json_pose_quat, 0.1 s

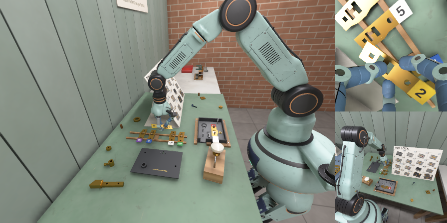R 498 -16 82, 1 -11 -99, 92 40 -4, 22, tips 0 -15 143, 21 8 146, -19 7 146. Base. Camera 317 599 524, 21 -85 -49, -98 -21 -6
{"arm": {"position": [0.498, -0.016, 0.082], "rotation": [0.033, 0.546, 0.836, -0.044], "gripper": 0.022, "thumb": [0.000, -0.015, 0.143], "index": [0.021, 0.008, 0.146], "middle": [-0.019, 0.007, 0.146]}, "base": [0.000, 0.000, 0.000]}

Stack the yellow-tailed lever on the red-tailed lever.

{"arm": {"position": [0.451, -0.016, 0.084], "rotation": [0.008, 0.671, 0.741, -0.014], "gripper": 0.008, "thumb": [0.000, -0.014, 0.143], "index": [0.010, 0.006, 0.142], "middle": [-0.009, 0.006, 0.142]}}
